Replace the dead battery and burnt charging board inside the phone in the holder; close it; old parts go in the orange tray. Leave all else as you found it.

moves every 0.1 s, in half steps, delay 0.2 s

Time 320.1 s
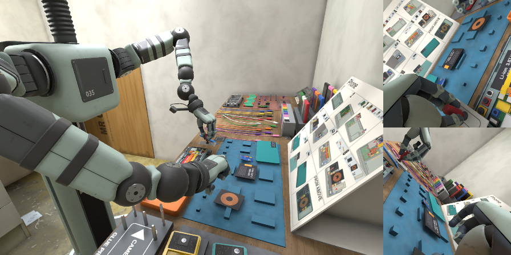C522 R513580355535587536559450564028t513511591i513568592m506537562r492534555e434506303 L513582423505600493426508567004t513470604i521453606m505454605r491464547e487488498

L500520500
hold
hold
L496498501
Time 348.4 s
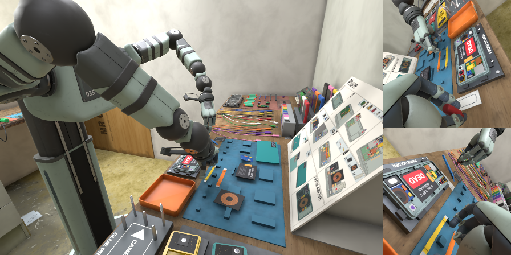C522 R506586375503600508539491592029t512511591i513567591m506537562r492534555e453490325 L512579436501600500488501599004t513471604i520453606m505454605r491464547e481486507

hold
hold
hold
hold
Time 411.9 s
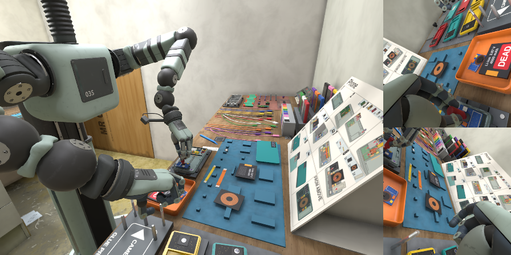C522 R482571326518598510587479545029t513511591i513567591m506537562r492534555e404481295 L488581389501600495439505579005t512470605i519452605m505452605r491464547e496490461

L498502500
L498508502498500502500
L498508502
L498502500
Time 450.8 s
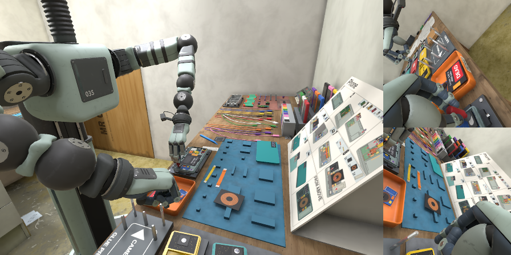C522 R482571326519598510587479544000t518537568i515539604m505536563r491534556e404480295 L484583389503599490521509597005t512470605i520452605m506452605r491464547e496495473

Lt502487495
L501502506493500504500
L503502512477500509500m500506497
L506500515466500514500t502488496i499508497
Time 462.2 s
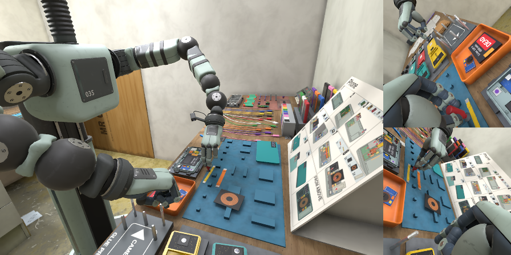C522 R482571326519598510587479544000t518537568i515539604m505536563r491534556e404480295 L509583380498600490527510596005t512469605i520452605m505452605r491464547e497498463

L498520502
L498516502
L498514502
L498512502
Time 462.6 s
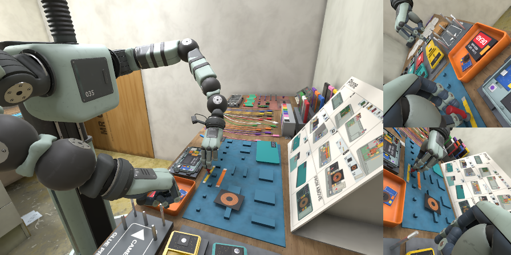C522 R482571326519598510587479544000t518537568i515539604m505536563r491534556e404480295 L509587380498599489529511595005t512469605i520452605m505452605r491464547e497501462

hold
Lm500504498
L498498502t502489497i498507498
L498492502t502488496i498508497m500505498
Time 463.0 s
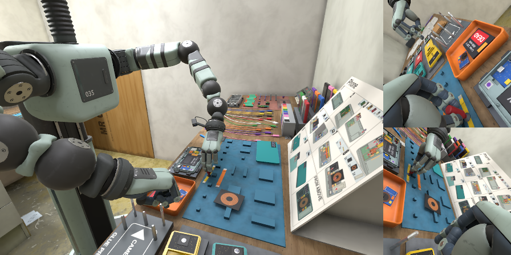C522 R482571326519598510587479545000t518537568i515539604m505536563r491534556e404480295 L509588380498599488529512595004t512469605i520452605m505452605r491464547e498501462

L498486502
L498480502t502492498i499506498m500503499
L497476503
L497476503
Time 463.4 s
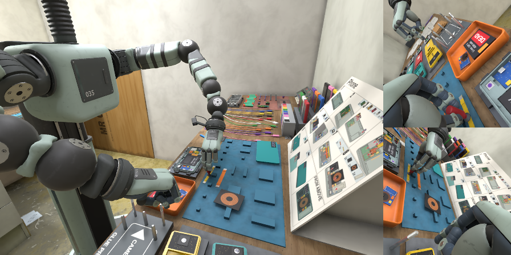C522 R482571326519598510587479544000t518537568i515539604m505536563r491534556e404480295 L509586380498599489529511595004t512469605i520452605m505453605r491464547e497500462

Lt501491497
L498494502
hold
hold
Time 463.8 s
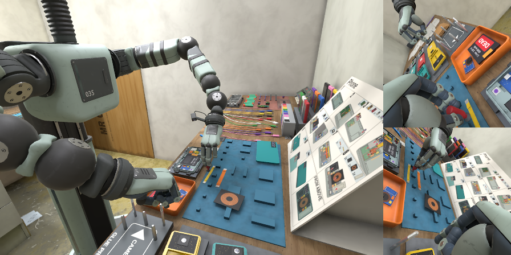C522 R482571326519598510587479544000t518537568i515539604m505536563r491534556e404480295 L509583380498599489529511595005t512470605i520452605m505453605r491464547e497498463

L500508502
L500518500500498502500
L500520500
L500516500502498500500
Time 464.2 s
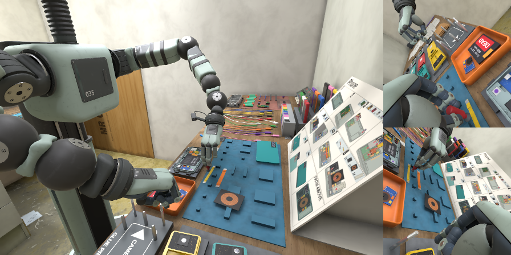C522 R482571326519598510587479544000t518537568i515539604m505536563r491534556e404480295 L509584380498599489529511595005t512470605i520452605m505452605r491464547e497499462

L498514500
L498512500
L498506502
hold
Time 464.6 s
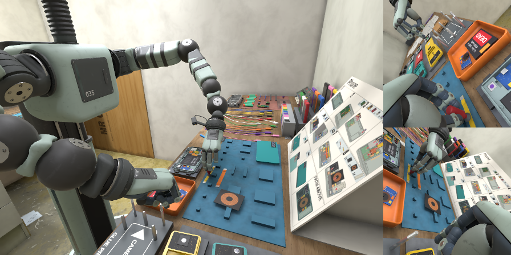C522 R482571326519598510587479544000t518537568i515539604m505536563r491534556e404480295 L509588380498599490528510596005t512470605i520452605m505452605r491464547e497501461

Lt502489497m500504498
Lt502488496i498507497
Lm500505498
Lt502488496
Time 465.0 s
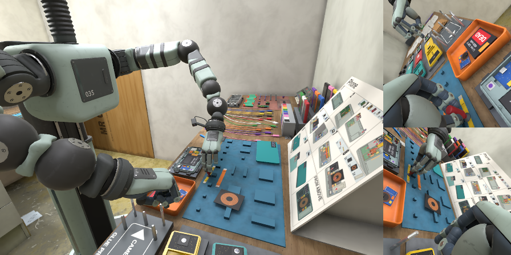C522 R482571326519598510587479544000t518537568i515539604m505536563r491534556e404480295 L509588380498599490528510596004t512469605i520452605m505453605r491464547e497501461

hold
L499498504
L499494504
L497492503t502490497m500504498
L497490503t501492497i499506498m500503498
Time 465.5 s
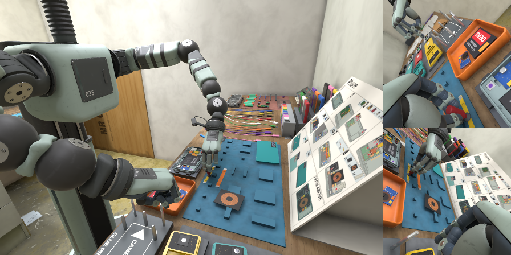C522 R482571326519598510587479544000t518537568i515539604m505536563r491534556e404480295 L509588380498599490528510596004t512469605i520452605m506453605r491464547e497500461

L497494503
L497500503
L497508503
L498510502
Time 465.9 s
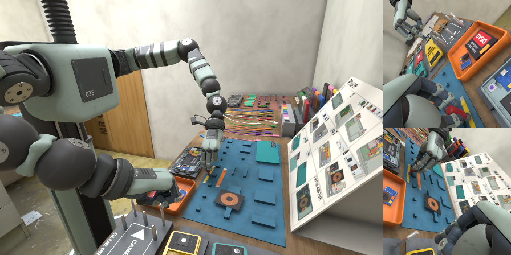C522 R482571326519598510587479545000t518537568i515539604m505536563r491534556e404480295 L509587380498599490528510596005t512470604i520452605m506453605r491464547e497500461

L498508502
hold
Lt502490497
Lt502489497i498507498
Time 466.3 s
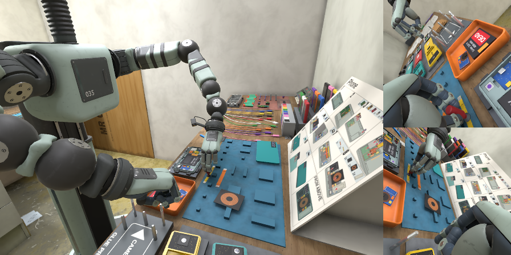C522 R482571326519598510587479544000t518537568i515539604m505536563r491534556e404480295 L508588380498599490528510596005t512470604i520452605m506453605r491464547e497501461

Lt502487496i498507497m500504498
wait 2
L498498502t502488496
L498494502
L498488502t502490497i499507498m499503499
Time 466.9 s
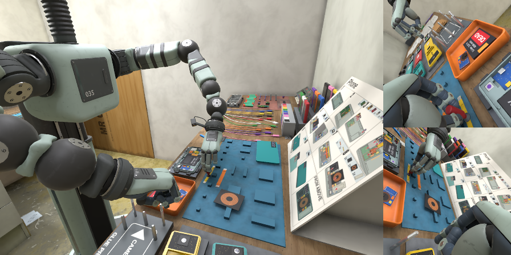C522 R482571326519598510587479544000t518537568i515539604m505536563r491534556e404480295 L508588380498599490528510596005t512469604i520452605m506452605r491464547e497501461

L499482504t501492497i499506498
L499478504t501492498
L498478502m500503499
L498486500
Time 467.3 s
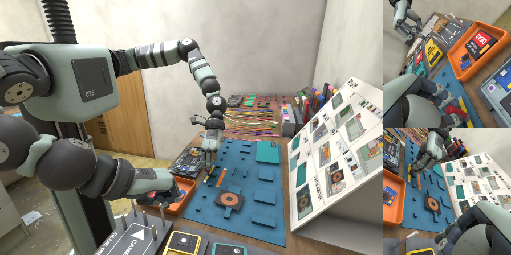C522 R482571326519598510587479545000t518537568i515539604m505536563r491534556e404480295 L509586380498599490528510596005t512470604i520452605m505452605r491464547e497498462

L498494502
L498498502
hold
L498496502
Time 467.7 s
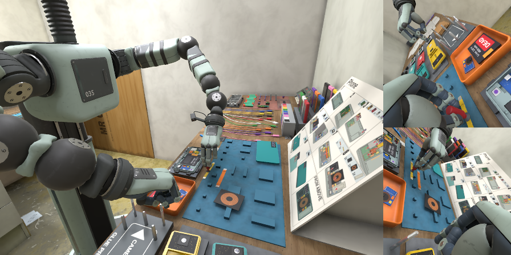C522 R482571326519598510587479544000t518537568i515539604m505536563r491534556e404480295 L509583380498599490528510596005t512470605i520452605m505452605r491464547e497497462

L495484505
L489474515e499490521
L474476539498498500500
L457486565498496502500
L448494580
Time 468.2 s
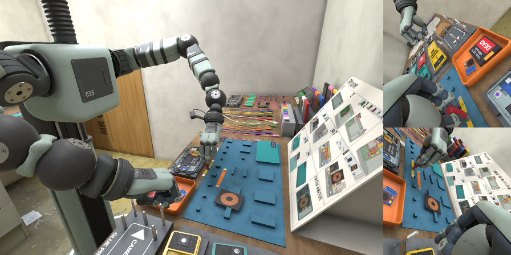C522 R482571326519598510587479544000t518537568i515539604m505536563r491534556e404480295 L507580382498599490528510596005t512470605i520452605m505452605r491464547e497495467

L448502578500498500500t502490497
L463514554500498500500t502488496i499507497m500504498
L481520525t502487496
L494516508t502489497
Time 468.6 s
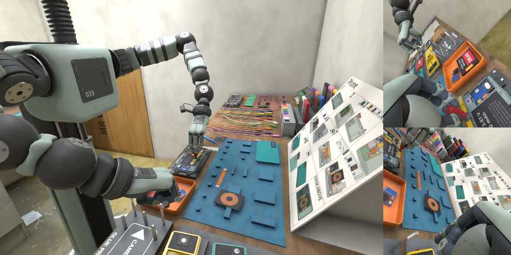C522 R482571326519598510587479545000t518537568i515539604m505536563r491534556e404480295 L497579397498599489525511596005t512470605i520452605m505452605r491464547e494492481

Lt502492497i498505498m500503499
hold
hold
L498500500498496500500
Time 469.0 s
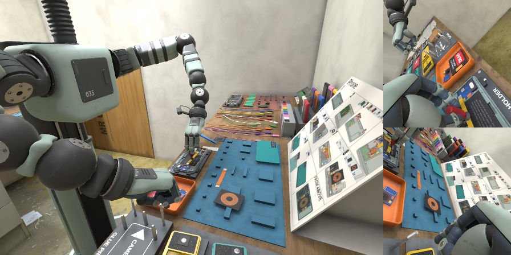C522 R482571326519598510587479544000t518537568i515539604m505536563r491534556e404480295 L496582399497599489525511596005t512470605i520452605m505452605r491464547e494494482

L498504500498494502500
L498506502
L498506502
L498506502
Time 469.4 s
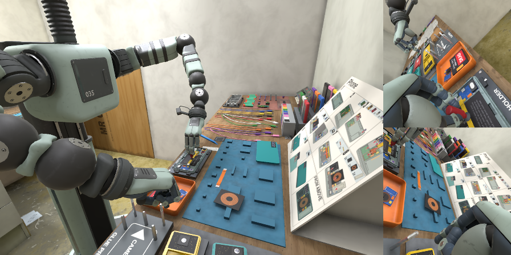C522 R482571326519598510587479545000t518537568i515539604m505536563r491534556e404480295 L496583398497599489522512597005t512470604i519452605m505453605r491464547e494494482

L498506502
hold
hold
L501504506486500503500t501490497i499507498
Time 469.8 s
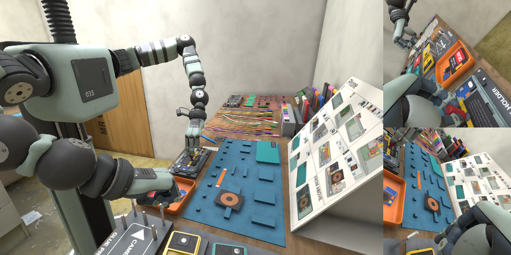C522 R482571326519598510587479544000t518537568i515539604m505536563r491534556e404480295 L496584398497599488522512597005t512469604i520451605m505453605r491464547e495495482

L503506512473500506500t501489497i499508498m500504499
L502508516467500508500t501488496i499508497m500504498
L502508516467500508500t501489497i498509497m500505498
L504508516467500508500t501490497
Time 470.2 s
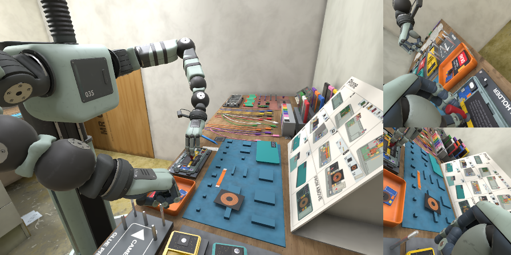C522 R482571326519598510587479544000t518537568i515539604m505536563r491534556e404480295 L496584399494597476522525594004t513468604i520451605m505452606r491464547e494501488

L504508516469500507500
L504508518469500507500
L502508516469500507500t500492498i498511496m500507497
L500506510480500503500
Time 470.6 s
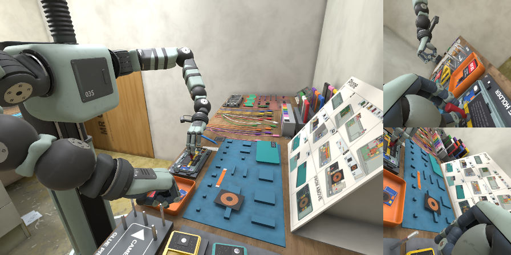C522 R482571326519598510587479544000t518537568i515539604m505536563r491534556e404480295 L496585401489588454520547586004t513467604i520450606m506451606r491464547e491511495

Lt501490496m499505497
L500494498502498500500
L497482497508498498500
L497474495516500496500t502489497i498506498m500503499
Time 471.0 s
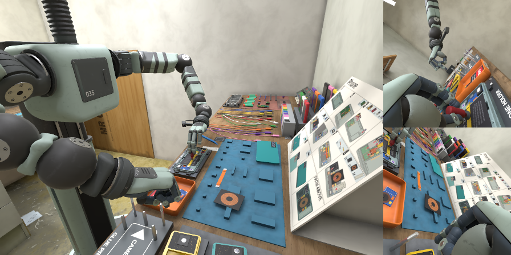C522 R482571326519598510587479545000t518537568i515539604m505536563r491534556e404480295 L496585402487582444519557580004t512470605i520453605m505453605r491464547e490514497

L497474495519500496500t502491497i498504498e503464497
L497484497514500497500
Lm500503499
hold
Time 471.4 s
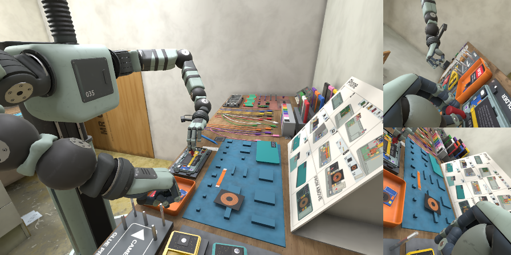C522 R482571326519598510587479545000t518537568i515539604m505536563r491534556e404480295 L496581401489588454520548586005t512470605i520452605m505453605r491464547e490508497

hold
L508498488504502499500
L518496471512502497500
L534494449519502494500
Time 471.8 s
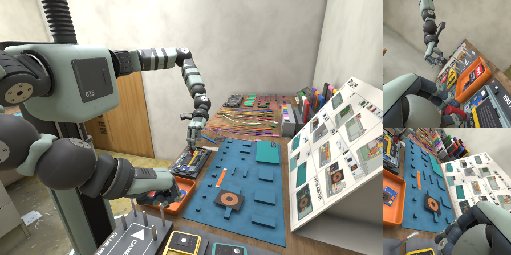C522 R482571326519598510587479545000t518537568i515539604m505536563r491534556e404480295 L496581401489589455520546586005t512470604i519451605m505452605r491464547e491507496

L546494432525502492500
L554494422527502492500
L555496420529502491500t502490498i499507498
L549502427529502491500t502489497
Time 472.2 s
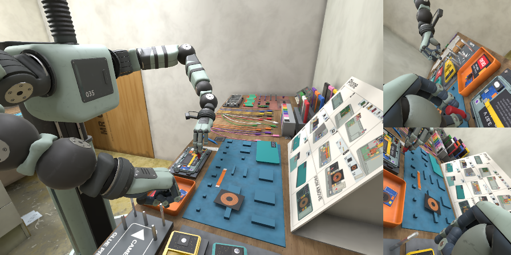C522 R482571326519598510587479544000t518537568i515539604m505536563r491534556e404480295 L505580390492595469523532592005t512470604i519451605m505452605r491464547e496501478

L541506439525500492500t502488496i499508497m500504498
L524516464513500495500m500505498
L509522486
L502516502
